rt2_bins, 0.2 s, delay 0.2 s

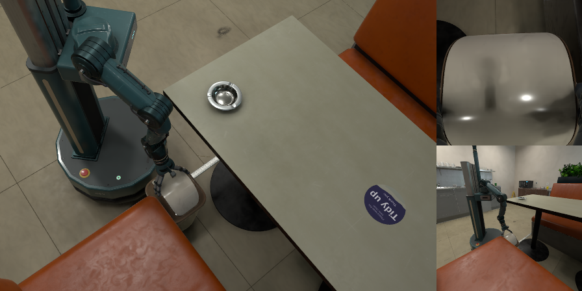R 352 -272 362, 36 -35 -86, -70 -71 -1, 106, tips 0 -75 115, 10 72 117, -10 74 116. Camera 489 -858 1847, 2 47 -88, 99 11 8

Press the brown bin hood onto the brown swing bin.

0 128 128 121 130 128 126 0 128 128 128 128 128 128 128 128 128
